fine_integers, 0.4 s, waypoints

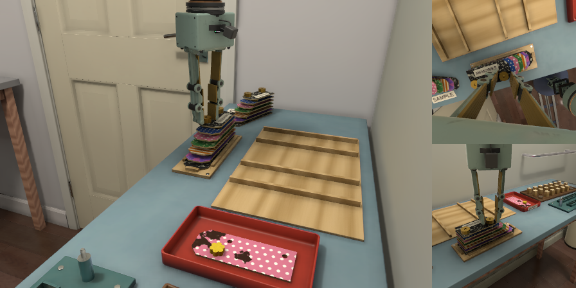R 498 538 1030, 0 0 -100, -43 -90 0, 38. Camera 808 -215 1302, -32 86 -41, 94 35 1
49796,53839,102958,-30625,6956,18,3800

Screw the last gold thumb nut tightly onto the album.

49783,53881,102957,-31219,-3506,27,3800
